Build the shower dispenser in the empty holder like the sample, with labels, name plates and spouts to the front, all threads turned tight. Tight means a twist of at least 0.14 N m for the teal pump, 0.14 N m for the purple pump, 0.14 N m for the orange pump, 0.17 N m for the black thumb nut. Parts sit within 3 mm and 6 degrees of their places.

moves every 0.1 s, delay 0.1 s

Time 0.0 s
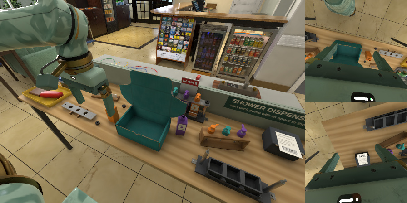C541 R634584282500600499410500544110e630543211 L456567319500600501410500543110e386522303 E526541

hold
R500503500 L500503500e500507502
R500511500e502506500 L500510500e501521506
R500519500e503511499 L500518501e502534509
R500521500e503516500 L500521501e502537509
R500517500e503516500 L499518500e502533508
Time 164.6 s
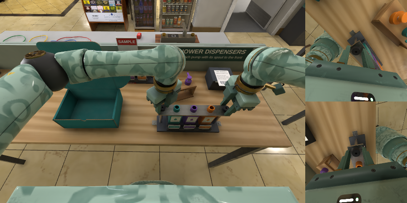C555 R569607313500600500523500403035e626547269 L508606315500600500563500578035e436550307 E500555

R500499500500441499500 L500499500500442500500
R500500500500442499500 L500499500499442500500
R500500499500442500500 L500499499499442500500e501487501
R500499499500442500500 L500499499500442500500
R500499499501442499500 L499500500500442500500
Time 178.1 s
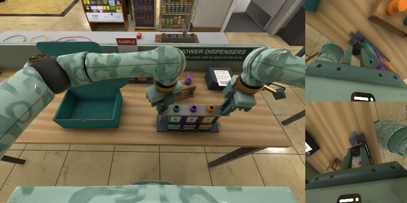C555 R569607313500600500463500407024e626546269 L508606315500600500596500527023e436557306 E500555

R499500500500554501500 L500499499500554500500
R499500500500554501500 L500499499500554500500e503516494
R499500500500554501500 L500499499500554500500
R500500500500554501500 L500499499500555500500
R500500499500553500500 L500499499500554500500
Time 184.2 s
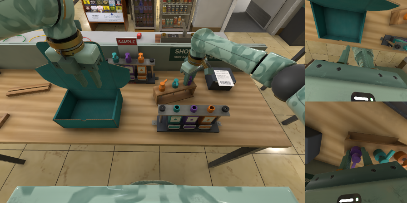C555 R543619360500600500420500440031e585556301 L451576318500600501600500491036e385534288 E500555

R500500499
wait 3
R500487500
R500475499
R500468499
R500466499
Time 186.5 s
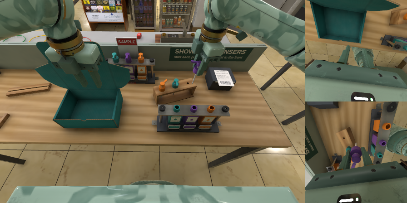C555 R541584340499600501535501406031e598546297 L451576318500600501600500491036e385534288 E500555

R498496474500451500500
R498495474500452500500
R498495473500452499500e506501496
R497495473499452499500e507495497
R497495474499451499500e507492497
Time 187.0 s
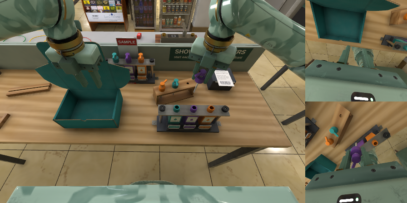C555 R540582326500600500595500470031e602548295 L451576318500600501600500491036e385534288 E500555

R497496475499453500500e505495497
R498498476500456500500e506496496
R499502481500466500500e504500497
R499505487499477500500
R499504494499488500500
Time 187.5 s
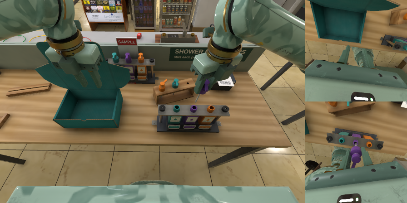C555 R539581315500600500590500544031e604547293 L451576318500600501600500491036e385534288 E500555

hold
hold
hold
hold
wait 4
R500511499
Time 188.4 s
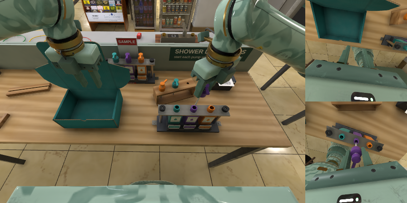C555 R539582314500600499587501550031e604548293 L451576318500600501600500491036e385534288 E500555

R501523499500500499500
R501531499
R500533500
R500531499
R500526499
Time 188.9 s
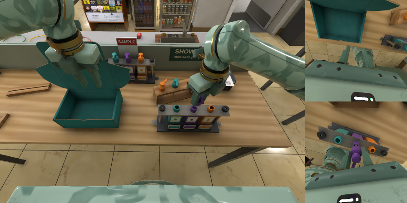C555 R539597314501600498587500550031e604560290 L451576318500600501600500491036e385534288 E500555

R500518499
R500512500
R500509500e498511496
R500508500
R500504500
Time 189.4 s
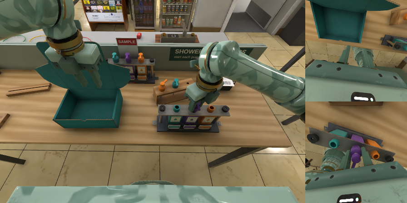C555 R539605314501600499587500550031e603567287 L451576318500600501600500491036e385534288 E500555

hold
hold
R500502499500524500500
R500502499500548500500
R500501499500558501500e505488502
R499501500500559501500
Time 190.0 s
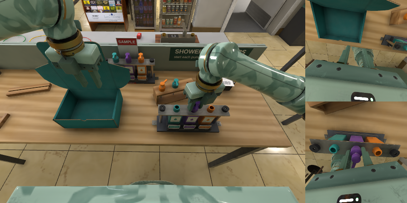C555 R539605314500600499600500508031e605563288 L451576318500600501600500491036e385534288 E500555

R499501500500559501500
R499501500500559501500
R500501500500559502500e504491499
R500501500500559502500
R499501500500559502500
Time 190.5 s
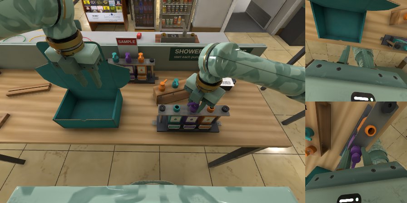C555 R539605314499600499553500415031e607556289 L451576318500600501600500491036e385534288 E500555

R499501500500559502500
R500501501500559501500
R500501501500559501500e502492501
R500501501501559501500
R500501500501559501500
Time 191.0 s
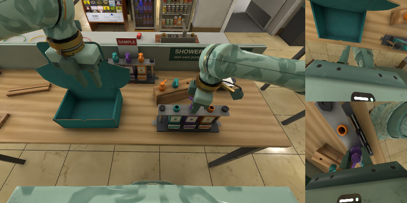C555 R538605314499600501450500413031e607550290 L451576318500600501600500491036e385534288 E500555

R500501500500559501500
R500501500500559501500
R500501500500559501500
R500501500500559502500e500492501
R500501500500559502500
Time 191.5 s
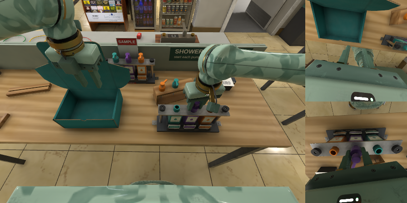C555 R539605314501600502400501504031e607543292 L451576318500600501600500491036e385534288 E500555

R500501500500555502500
R500501500500535501500
hold
R500500500501502501500
hold
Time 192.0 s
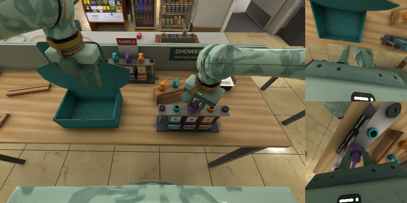C555 R539605314502600501422501563031e606540292 L451576318500600501600500491036e385534288 E500555

hold
R500500500500500501513
hold
hold
hold
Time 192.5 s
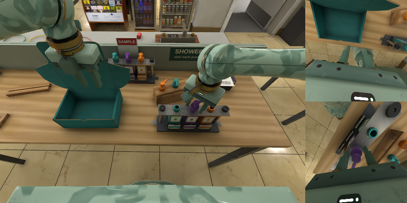C555 R539605314501600501422500563044e607541292 L451576318500600501600500491036e385534288 E500555

R500498499501499500500
R500487499501495500500
R500475500500491500500
R500471500500489500500
R500475499500485500500
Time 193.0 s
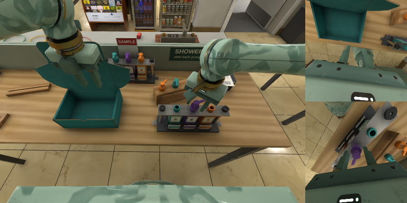C555 R539598314501600502417500556044e607536292 L451576318500600501600500491036e385534288 E500555

R500485499500470499500
R500494500500454499500e500511500
R500499500500446499500e499517500
R500500500500444499500
R500500499500444499500
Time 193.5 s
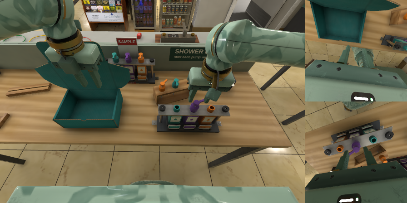C555 R539593314500600502401500486044e608540291 L451576318500600501600500491036e385534288 E500555

R500500499500445499500
R500500500500445499500e499518499
R500500500500444499500
R500500499500444499500
R500500499500444499500
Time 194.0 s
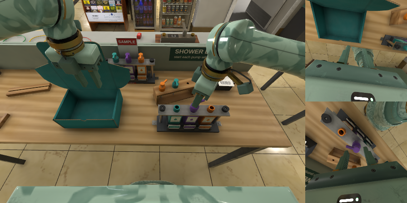C555 R539593314499600501462500408044e607548291 L451576318500600501600500491036e385534288 E500555

R500500499501444499500
R500500500501444499500e496517499
R500500499500444499500
R500500499500445499500
R500500500501445499500e494517499
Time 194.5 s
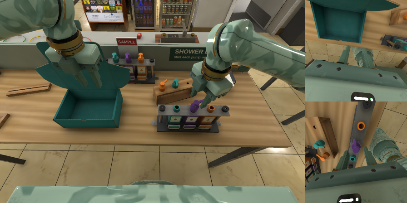C555 R539593314500600500561500420044e605556290 L451576318500600501600500491036e385534288 E500555

R500500500501444499500
R500500499500444499500e497508500
R500499499500445499500e500499501
R500499500500445500500e501498500
R500500500500444500500e501499500
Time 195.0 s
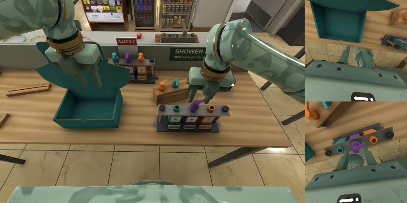C555 R539593314500600500599500511044e604559290 L451576318500600501600500491036e385534288 E500555

R500500499501444500500e500502499
R500499499501444499500e500499500
R500499500501444499500e500499500
R500502500500447500500e500503499
R500513500500465500500
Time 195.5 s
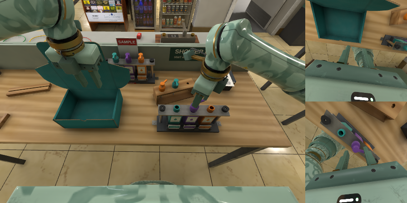C555 R539593314500600500541499591044e604560290 L451576318500600501600500491036e385534288 E500555

R500523500500485500500
R500527499500494500500
R501524499500496500500
R501514500
R500505500501499500460
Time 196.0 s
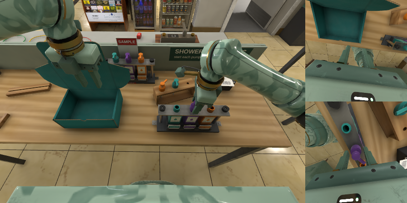C555 R539605314500600500516500599044e602570286 L451576318500600501600500491036e385534288 E500555

R499500499501500500460
R500499499500500500463
R500499500
R500499500500504500500
R500499500500524500500
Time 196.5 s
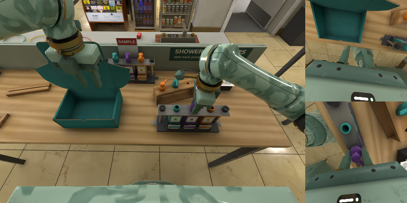C555 R539605314500600500516500599031e602571286 L451576318500600501600500491036e385534288 E500555

R500499500500545501500
R500499500500555501500e505487503
R499499500500557501500
R499499500500558501500
R500499501500558501500
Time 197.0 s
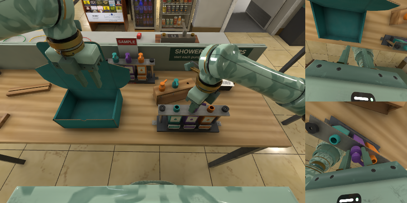C555 R539605314500600500586500552031e605563288 L451576318500600501600500491036e385534288 E500555

R500499501500558501500e504489502
R500499501500558501500
R500499501501557501500
R500499501501558502500
R500499501501558502500
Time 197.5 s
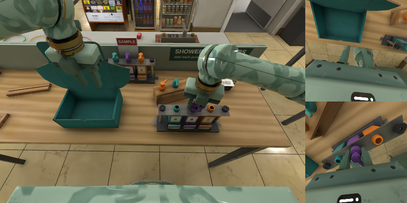C555 R539605314501600500586499450031e606556290 L451576318500600501600500491036e385534288 E500555

R500499501500557501500
R500499501500557501500e502491501
R500499501501558501500
R500499501501558501500
R500499501501558501500
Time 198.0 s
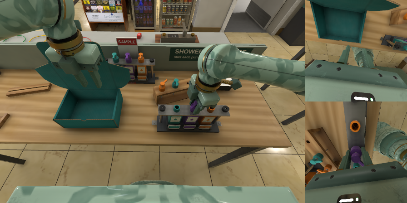C555 R539606314501600499497499400031e607550291 L451576318500600501600500491036e385534288 E500555

R500499500501558501500
R500499500501557501500
R500499500501557501500
R500499500500558501500e500492501
R500499500500558501500
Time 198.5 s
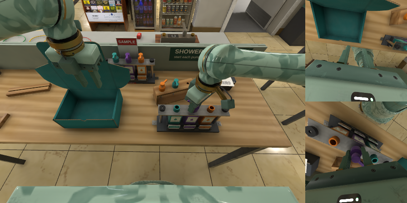C555 R539606314500600500411500455031e607544291 L451576318500600501600500491036e385534288 E500555

R500499500500553501500
R499499499501534500500
R499499499501513500500
hold
hold
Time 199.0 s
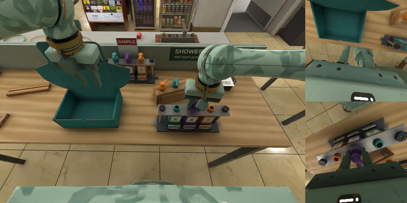C555 R539606314501600500401501516031e607541292 L451576318500600501600500491036e385534288 E500555

R500499500500500501513
hold
hold
hold
R500493499500487500500
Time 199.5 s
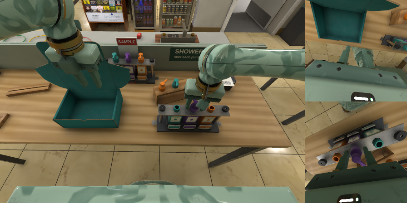C555 R539605314500600500401500516044e607541292 L451576318500600501600500491036e385534288 E500555

R500481499500465499500
R500473499501449499500
R500472500501444499500
R500480500500444499500e500503500
R500491500500444499500e499511500
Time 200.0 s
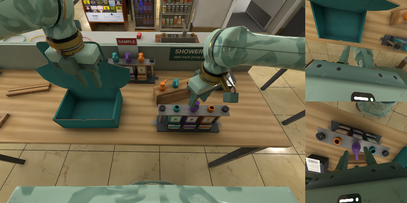C555 R539594314500600501424501435044e608539292 L451576318500600501600500491036e385534288 E500555

R500498499500444499500e499514500
R500500499500444499500
R500500499500444499500
R500500500500444499500
R500500500500444499500e497517499
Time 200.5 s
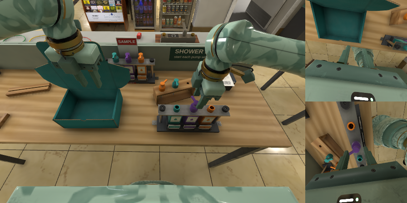C555 R539593314500600500518500402044e607546291 L451576318500600501600500491036e385534288 E500555

R500500500500444499500
R500500499501444500500
R500500499501444500500
R501500500501444499500e496517499
R500500500500444499500
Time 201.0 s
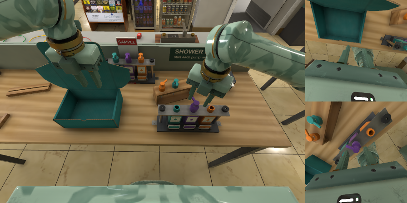C555 R539594314500600500594500466044e605555291 L451576318500600501600500491036e385534288 E500555

R500506500500444499500e493524497
R500518500501444499500e493530492
R500526499501444499500e494532489
R500527499500444499500e496527489
R500520500500457500500e497519491
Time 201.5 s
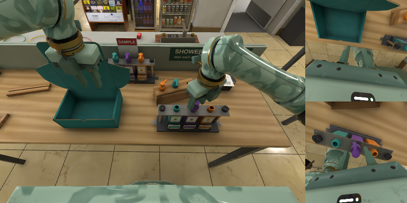C555 R539603314500600500576500564044e602569287 L451576318500600501600500491036e385534288 E500555

R500509500500479500500
R500501499501494500460
R500500499501499500460
R500500500500500500468
hold
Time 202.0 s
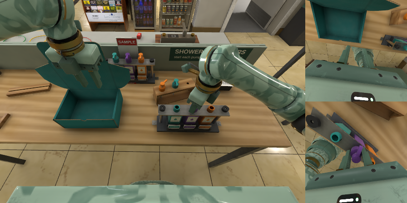C555 R539606314500600500563500578031e602572285 L451576319500600501600500491036e385534288 E500555

R500500500500513500500
R500500500500535501500
R500500500500550501500
R500500499500555501500e505487504
R500500499500556501500
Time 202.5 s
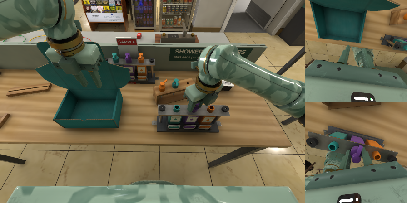C555 R539606314500600501597500525031e604566287 L451576318500600501600500491036e385534288 E500555

R500500500500555501500
R500499500500555501500
R500499500500556501500e503489502
R499499500500556501500
R499499500500556501500
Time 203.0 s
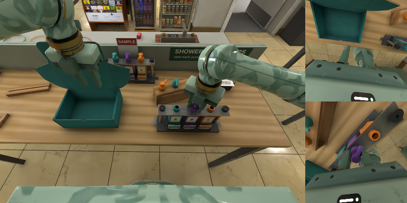C555 R539606314501600500571499429031e606559289 L451576318500600501600500491036e385534288 E500555

R499499500501556502500
R500499500501556502500e503491500
R500499500501555501500
R500499500500555501500
R500499500500555501500
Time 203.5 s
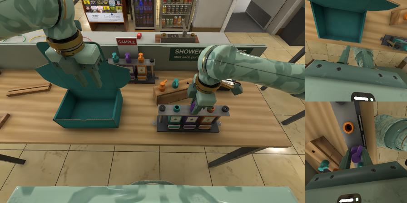C555 R539606314500600500475500403031e607553290 L451576318500600501600500491036e385534288 E500555

R500499500501556501500
R500499499501556501500e501491501
R500499500500555501500
R500499500500556501500
R500499499500556500500
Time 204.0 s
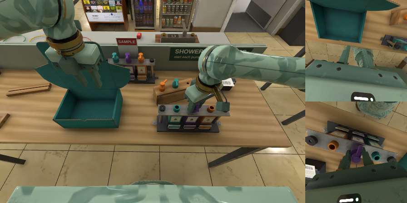C555 R539606314500600500404500472031e607547291 L451576318500600501600500491036e385534288 E500555

R500499499500556500500
R499499500501555501500e500492501
R500499500501555501500
R500499500500556501500
R499499500500544501500
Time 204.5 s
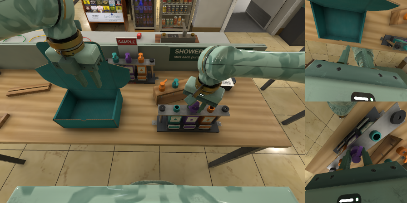C555 R539606314500600500427500568031e607542292 L451576318500600501600500491036e385534288 E500555

R499499499501521500500
R500499499501505500500
hold
R500499500500500501500
hold
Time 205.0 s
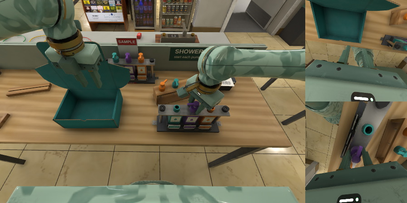C555 R539606314500600500441500581031e607540292 L451576318500600501600500491036e385534288 E500555

hold
R499499500500500500513
hold
R500499499
hold
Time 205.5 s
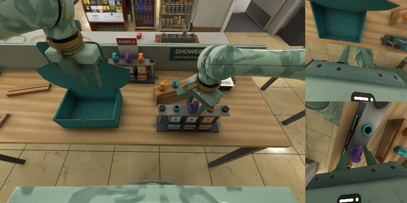C555 R539606314500600500441500581044e607540292 L451576318500600501600500491036e385534288 E500555

R500493499501497500500
R500481499501493500500
R500473500500490500500
R500473500500488500500
R500480500500478500500
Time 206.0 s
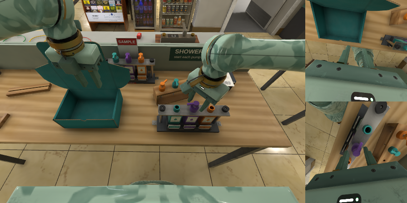C555 R539596314500600501431499572044e608535292 L451576318500600501600500491036e385534288 E500555

R501490499500461499500e500506500
R500497500500449499500e500514500
R500500500500445499500
R500500500500445499500
R500501499500445499500
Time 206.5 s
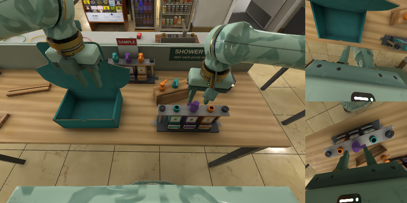C555 R539594314500600500400500492044e608540292 L451576319500600501600500491036e385534288 E500555

R500500500500444499500e499516500
R500500500501444499500
R500500500501444499500
R500500499500444499500
R500500499500444499500e497517499
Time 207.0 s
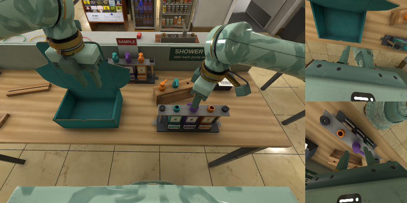C555 R539594314500600500457500410044e607547291 L451576318500600501600500491036e385534288 E500555

R500500500500444499500
R500500500500444499500
R501500500501445500500e496517498
R501500499501445500500
R500500499500444499500e495518498
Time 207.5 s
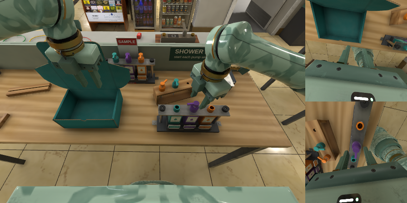C555 R539594314500600500555500417044e605556290 L451576318500600501600500491036e385534288 E500555

R500499500500444499500
R500500500501444499500e496510499
R500500500501444499500e499503500
R500500500500445499500e500499500
R500499500500445499500e500499500
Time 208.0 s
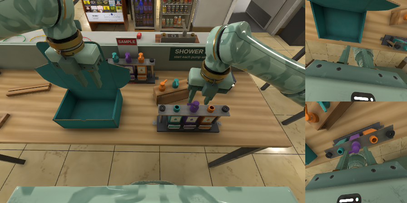C555 R539594314500600500600500506044e603561290 L451576318500600501600500491036e385534288 E500555

R500500499501444500500e500502499
R500500499500444500500e500501500
R500500500500444499500e500499501
R500506500501447499500e500504498
R500518500500454500500e498518493
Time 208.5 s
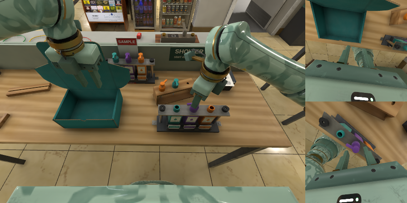C555 R539595314500600500547499588044e603562290 L451576318500600501600500491036e385534288 E500555

R500526500500459500500
R500527500500460500500
R500520500501469499500
R500509499501485499500
hold
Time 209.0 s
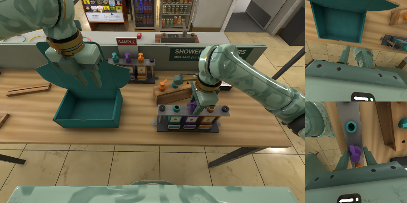C555 R539606314500600500489500599044e600574285 L451576318500600501600500491036e385534288 E500555

hold
hold
R500500500500500500460
R500500499500500500460
R500500500500500500468
hold
